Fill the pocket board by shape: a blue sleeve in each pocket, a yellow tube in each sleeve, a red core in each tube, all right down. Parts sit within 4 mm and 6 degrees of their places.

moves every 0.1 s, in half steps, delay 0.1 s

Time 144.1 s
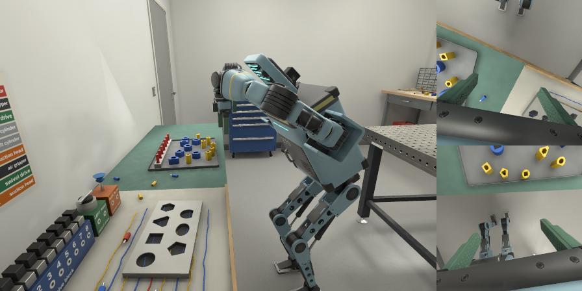C519 R514565584500600500480500598110e529540654 L501573505500600499520499402110e546534445

hold
R502494500e481518493 L500492500e489514498
R502478500e459532482 L502476502e475530498
R500462500500500502500e469506485 L500462502e470528503
R498454500e493470493 L500456500500500502500e475516508
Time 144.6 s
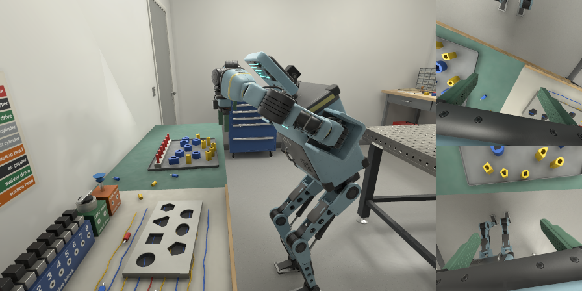C519 R514562584500600500480500598110e524543652 L501569505500600499520499402110e544537445

R500456500500500500500e506456499 L502456500e481506511
R500468500e506466501 L500468500e486504512
R498486500e502484500 L498488500500500498500e489506510
L498502500
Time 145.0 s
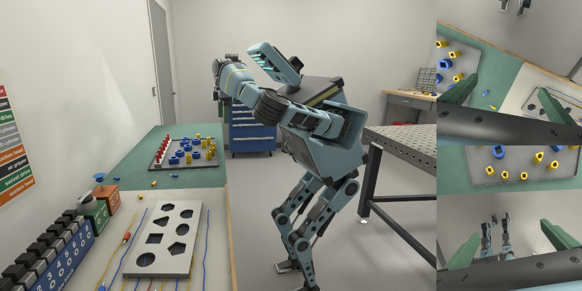C519 R514554584499600500480500598110e524536651 L501561505499600500520500402110e540539447

R500502500500500498500
hold
R500498500
hold
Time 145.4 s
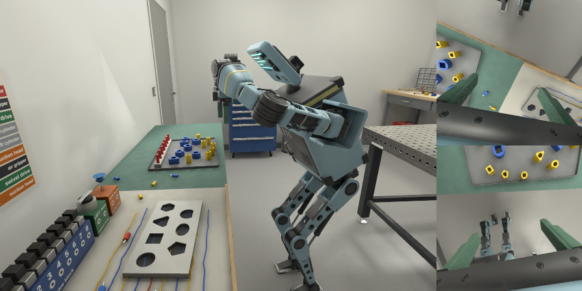C519 R514554584500600499480501598110e524536651 L501561505500600500520500402110e539540447

B502500496
B506500487
B512499474
B517498462
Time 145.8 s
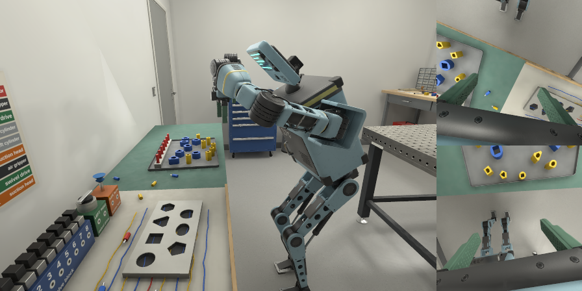C519 R514554586500600499483500598110e525536652 L499561508500600500518500402110e537540448

B522498451
B526497442
B530497434
L498500500 B533496429
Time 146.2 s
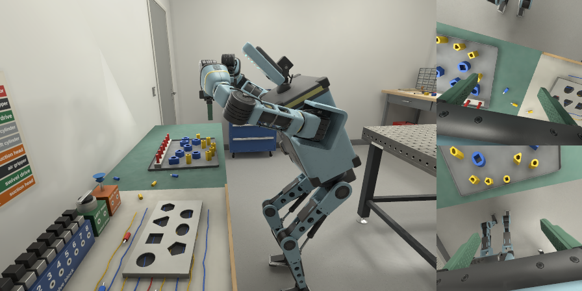C519 R511554601500600500498500600110e531536663 L484561526500600500502500400110e515540460

B534496425
B535496423
B534496423
B533496425
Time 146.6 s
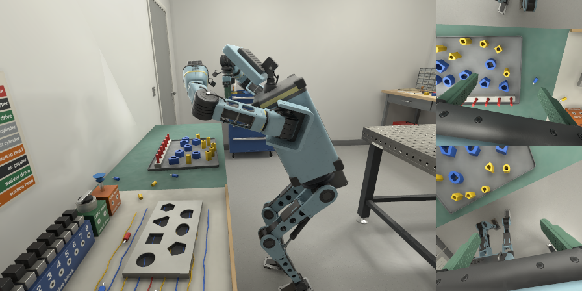C519 R511554623500600499521501598110e545536678 L468561555500600500479500402110e483540484

B531496430
B529496437
B526497445
L502500500500500500500 B521498453
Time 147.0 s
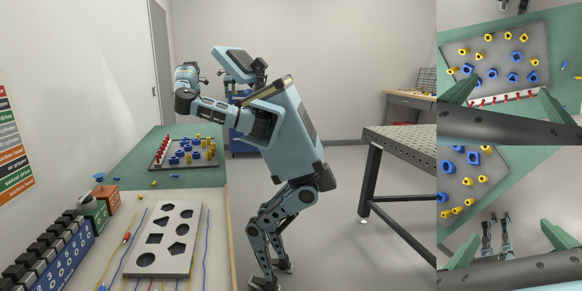C519 R515554642500600499540501591110e561536690 L459561585500600500460499408110e459540513

B516499464
R504498497 L502498498 B510499476
B505500489
hold
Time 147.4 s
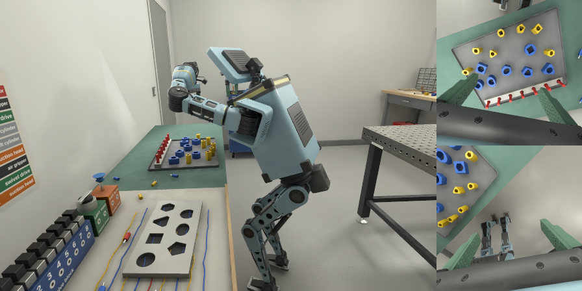C519 R519554651500600499549501587110e570536695 L458561599500600499451499413110e449540530

hold
hold
hold
R502500502 L500508502500500500460
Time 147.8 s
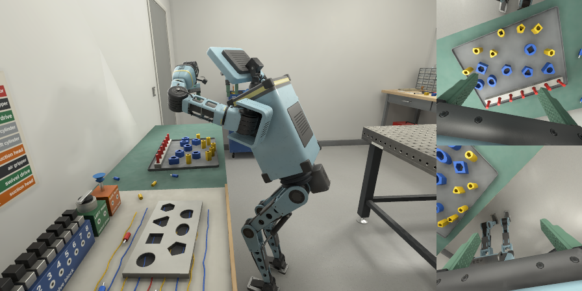C519 R519554650500600499549501587110e571536695 L458561599500600500451499413110e449540531

R509500503e516492499 L500518500500500500460e496498490
R519500507e533490501 L496542503500498500460e495492483
R530500511e537498504 L493562509500496500463e496494485
R537500514e536506509 L478578530500488500500e504496501
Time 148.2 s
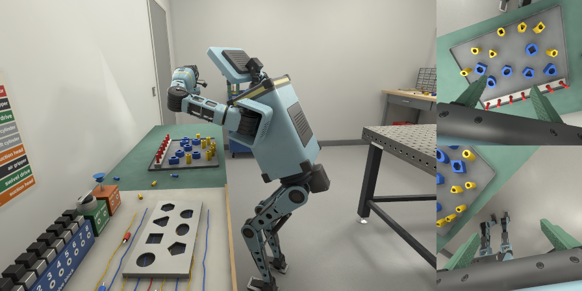C519 R522554651500600500549500587110e574534695 L457568600500600499452499412072e448540529

R539500516e538510508 L462582553500480500500e504510528
R539500518e541508506 L443586578500470500500e510530561
R539500518e547502503 L432588596502462500500
R539500516e549500500 L434584595502462502500
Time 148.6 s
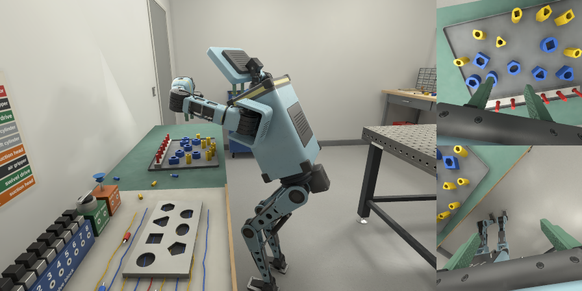C519 R530554655500600499549501587110e583536696 L448586613500600499468499405056e449542535

R539500514e551500500 L440582584500466502500
R539500514e546502499 L455584562500476502500
R534498513e542502497 L472584541502484502500
R524500508e530502497 L485582521502492502500
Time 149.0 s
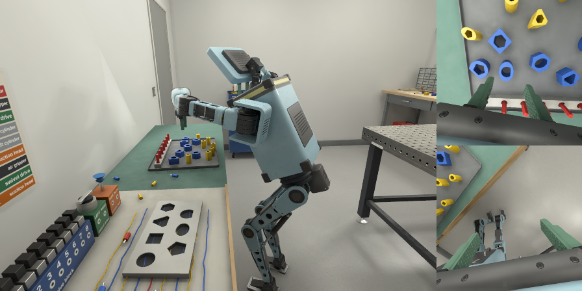C519 R539554658499600499549501587110e593536696 L436604628500600499490499401056e456552554

R513500504e517496495 L493576507
Re508498499 L498552502
L500530500
L500512500
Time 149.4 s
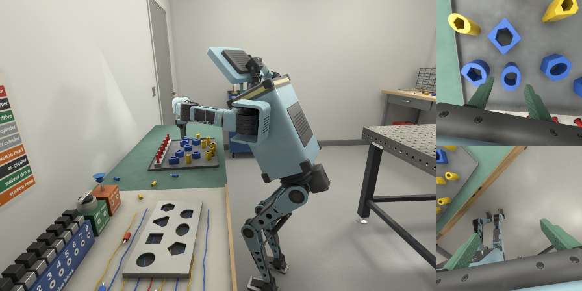C519 R541554659500600499549501587110e598536696 L435617630500600500492500400056e457561557

hold
hold
L500508498500498500500
L499516496
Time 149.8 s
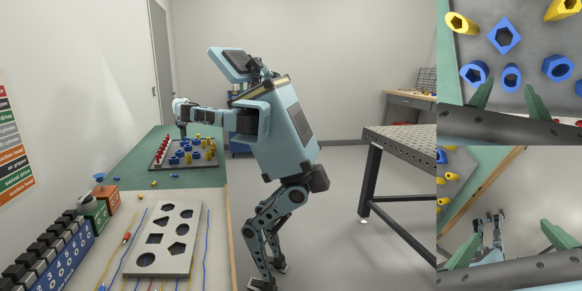C519 R541554659500600499549501587110e598536696 L435618630500600500492500400056e457561556

L497522494
L497522496
L500526498
L500528500
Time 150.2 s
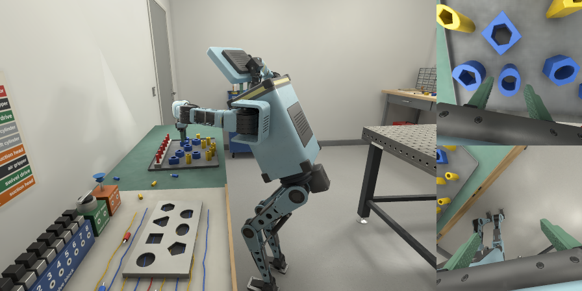C519 R541554659500600499549501587110e598536696 L435623629500600500493500400056e456564556

L500522500
L500512500
L500506500
hold
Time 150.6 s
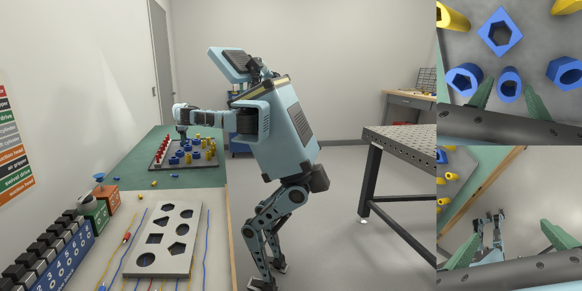C519 R541554659500600499549501587110e598536696 L435627629500600500493500400056e457566556

hold
L500500500500498500477
hold
hold
L500502500
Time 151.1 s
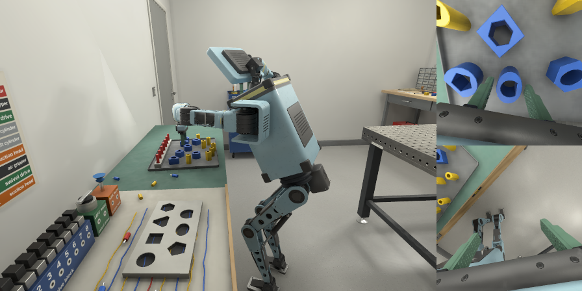C519 R541554659500600499549501587110e598536696 L435627629500600500494500400056e457566556

hold
hold
hold
hold
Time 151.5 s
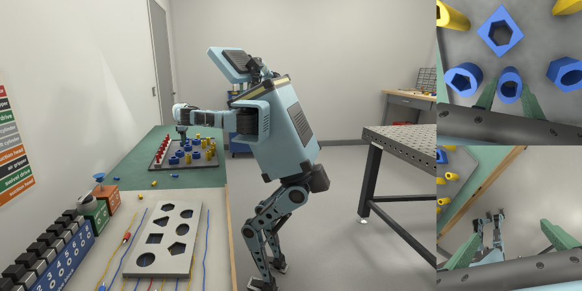C519 R541554659500600499549501587110e598536696 L435628629500600500494500400042e457566556

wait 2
L501482496
L502460488500498500500
L505430465500494500500
L506414436500488500500
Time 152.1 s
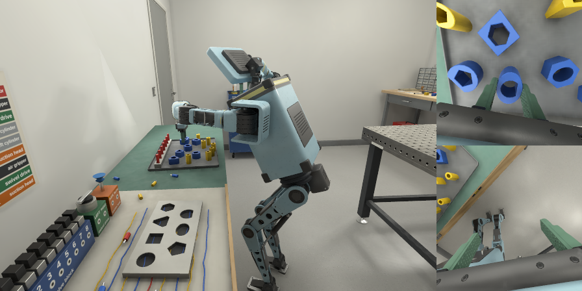C519 R541554659500600499549501587110e598536696 L435622627499600500495500400042e455564554

L509430405500482498500
L514460384500478498500
L516484370500474498500
L517494362498472498500
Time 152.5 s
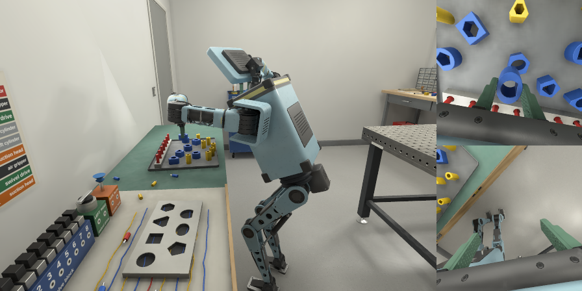C519 R541554659500600499549501587110e598536696 L437609606499600500509501400042e446556533

L516500358497472496500
L518500357500472498500e498496361
L518500357500472498500e512496358
L518500357498472498500e524500358
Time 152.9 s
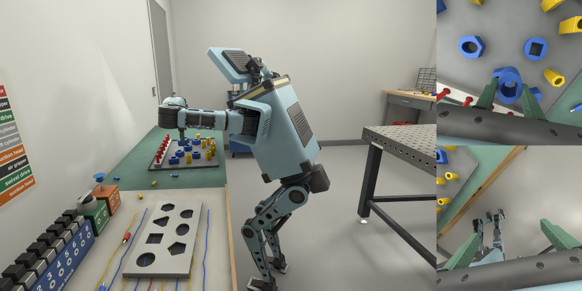C519 R541554659500600499549501587110e598537696 L441609576499600500529501404042e443555503

L516498358498472498500
L518502355498472498500
L516500358500472498500
L516500358500474498500
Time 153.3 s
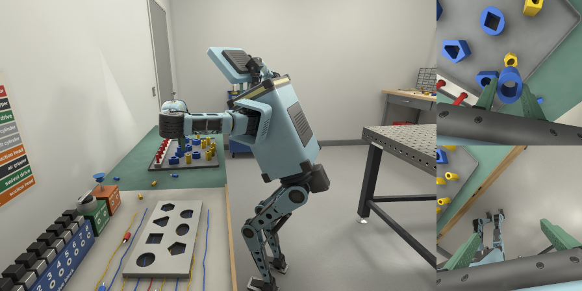C519 R541554659500600499549501587110e598536696 L445609545499600500548500412042e451556472

L516500356498474500500
L516498356498472500500
L516498358500472500500
L516500358500472498500
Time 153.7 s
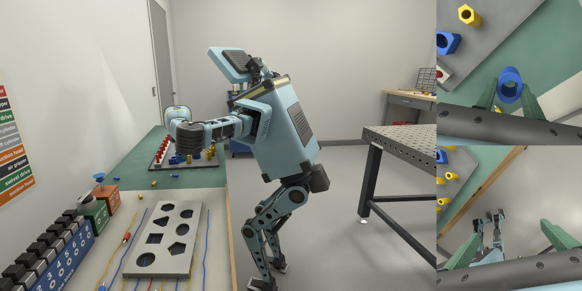C519 R541554659500600499549501587110e598536696 L449609515499600500565501424042e471562445

Re500500500 L516500356498472498500e630538429
L516500358498472500500e629542447
L516502358498472500500e627528460
Re502498500 L516502356498472500500e625496472
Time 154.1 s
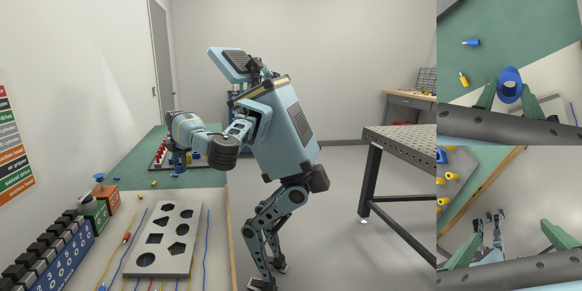C519 R541554659500600499549501587110e598536696 L452609484500600501579501439042e500570429

L516500356498472500500e617472482
L516498356498472500500e600468492
L514498356498472500500e585482497
L516498356498472500500e565494502
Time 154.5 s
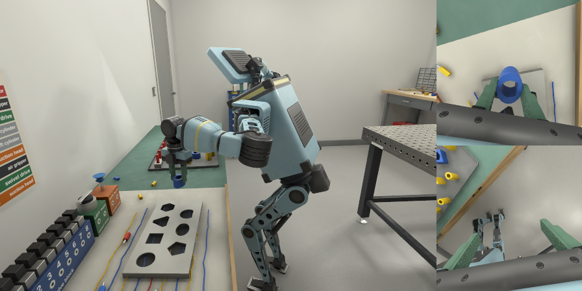C519 R541554659500600499549501587110e598536696 L456609454500600500590500457042e525567425

L516502358498474500500e545498503
L516506360498474500500e529502504
L513520376498476500500e521502503
L512540397498480500500e506506501
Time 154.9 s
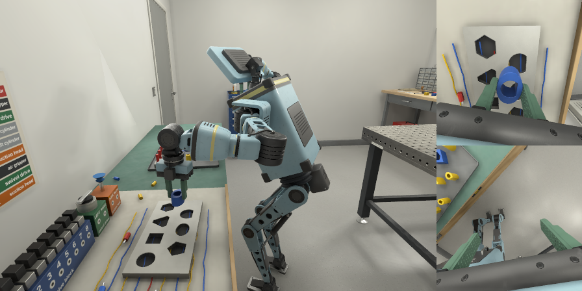C519 R541554659500600499549501587110e598536696 L460610424500600500597500476042e536566426

L507540430498486500500
L502532463
L500518486498498500500
R500500502
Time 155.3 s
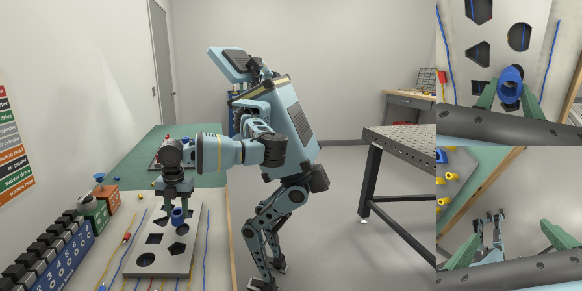C519 R541554659500600499549501587110e598536696 L461618411500600500599500484042e537567426

L500500500
hold
hold
L504506499
L510514498502498500500
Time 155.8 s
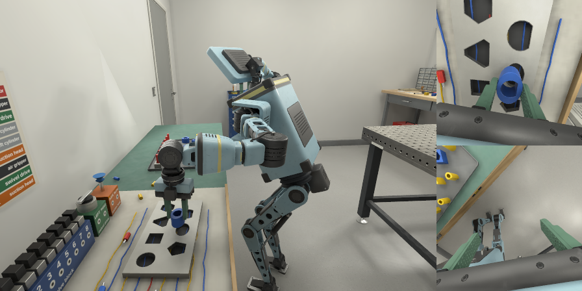C519 R541554659500600499549501587110e598536696 L462618411500600499599500484042e537567426

L512518498
L510518498500498500500
L508516499
L506516499500498500500
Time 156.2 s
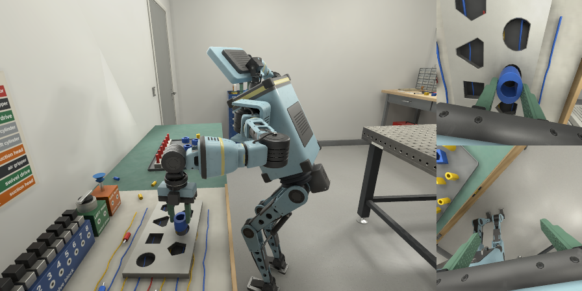C519 R541554659500600499549501587110e598536696 L464622411500600500599500485042e539568426

L504514499e504510501
L502512500e498512500
L500514500
L500516500
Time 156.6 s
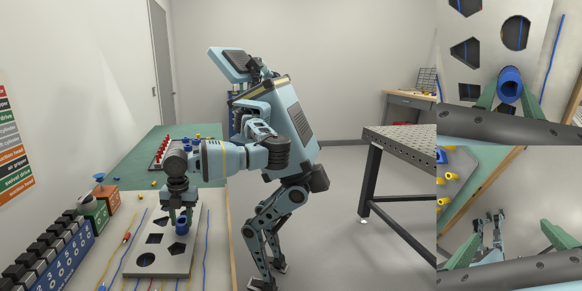C519 R541554659500600499549501587110e598536696 L464625410500600500599500486042e540570426

L500516500
L500516500
L500510500
hold
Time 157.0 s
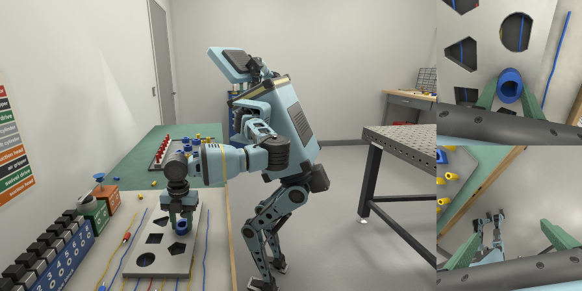C519 R541554659500600499549501587110e598536696 L464628410500600500599500486042e540570426

hold
L500504500500500500511
hold
hold
hold
